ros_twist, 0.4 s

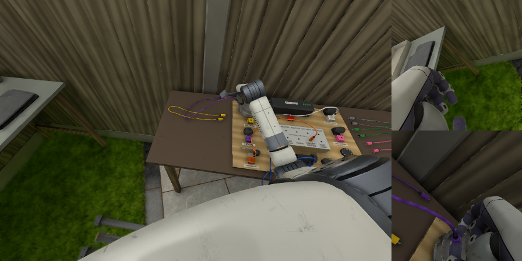R 552 -442 933, 9 -18 -98, 90 -40 15, 1, tips 18 36 107, 18 58 109, 7 45 63, -10 43 56, -22 42 51. L 391 469 1137, 0 0 -100, -100 1 0, 10, tips 17 -29 107, 18 -65 108, 6 -43 74, -10 -40 66, -21 -40 59. Base. Head -22 55. Camera 117 -27 1474, 53 -22 -82, -38 -93 0

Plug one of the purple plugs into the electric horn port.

right_twist: {linear: {x: -0.150, y: -0.005, z: -0.008}, angular: {x: 0.64, y: -0.29, z: -0.21}}
right_gripper: {position: 0.000}
right_thumb: {thumb_x: -0.006, thumb_y: -0.033, thumb_z: 0.028}
right_index: {index_x: -0.009, index_y: 0.027, index_z: 0.029}
right_middle: {middle_x: 0.000, middle_y: 0.003, middle_z: -0.004}
right_ring: {ring_x: 0.000, ring_y: 0.004, ring_z: -0.004}
right_little: {little_x: -0.001, little_y: 0.002, little_z: -0.002}
left_twist: {linear: {x: 0.000, y: 0.000, z: 0.000}, angular: {x: 0.00, y: 0.00, z: 0.00}}
left_gripper: {position: 0.010}
left_thumb: {thumb_x: 0.000, thumb_y: 0.000, thumb_z: 0.000}
left_index: {index_x: 0.000, index_y: 0.000, index_z: 0.000}
left_middle: {middle_x: 0.000, middle_y: 0.000, middle_z: 0.000}
left_ring: {ring_x: 0.000, ring_y: 0.000, ring_z: 0.000}
left_little: {little_x: 0.000, little_y: 0.000, little_z: 0.000}
cmd_vel: {linear: {x: 0.000, y: 0.000}, angular: {z: 0.000}}
head: {pan: 0.00, tilt: 0.00}
